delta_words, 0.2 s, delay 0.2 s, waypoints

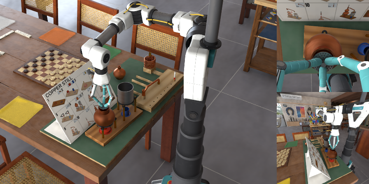R -170 1277 1491, 0 100 0, 90 0 44, 7, tips 0 -9 199, 9 6 199, -9 5 200. Base. Camera 1496, 0 63 78, 100 0 0

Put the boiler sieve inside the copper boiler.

R left 1 down 19 tipaway 0 close 7t500505498i490495496m509494496 B500501500
